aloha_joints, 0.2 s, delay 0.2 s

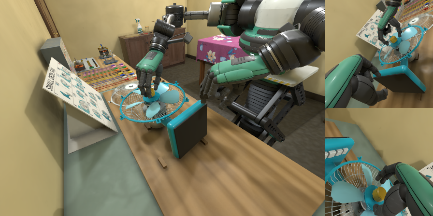R joints 102 44 -97 100 68 -47 36, 589 -71 995, 12 6 -99, 86 50 14, 52, tips 3 13 123, 23 80 126, 7 80 125, -10 40 66, -21 39 60. L joints 93 68 -82 112 97 -43 -7, 521 149 1034, 16 -20 -97, -63 73 -25, 17, tips 15 -24 124, 15 -70 125, 6 -44 74, -10 -40 66, -22 -39 60. Torso joints 257. Base. Camera 772 373 1246, -35 -74 -57, -87 48 -9
[1.617, 1.183, -1.438, 1.955, 1.685, -0.750, -0.128, 0.18, 0.015, -0.024, 0.124, 0.015, -0.070, 0.125, 0.006, -0.044, 0.074, -0.010, -0.040, 0.066, -0.022, -0.039, 0.060, 1.775, 0.761, -1.691, 1.737, 1.189, -0.824, 0.630, 0.54, 0.003, 0.013, 0.123, 0.023, 0.080, 0.126, 0.007, 0.080, 0.125, -0.010, 0.040, 0.066, -0.021, 0.039, 0.060, 0.257, 0.000, 0.000, 0.000]

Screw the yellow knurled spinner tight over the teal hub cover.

[1.618, 1.182, -1.438, 1.955, 1.683, -0.750, -0.126, 0.18, 0.015, -0.024, 0.124, 0.015, -0.070, 0.125, 0.006, -0.044, 0.075, -0.010, -0.040, 0.066, -0.021, -0.039, 0.060, 1.776, 0.773, -1.689, 1.754, 1.190, -0.827, 0.630, 0.55, 0.015, 0.013, 0.124, 0.023, 0.080, 0.126, 0.007, 0.080, 0.125, -0.010, 0.040, 0.066, -0.021, 0.039, 0.060, 0.257, 0.000, 0.000, 0.000]
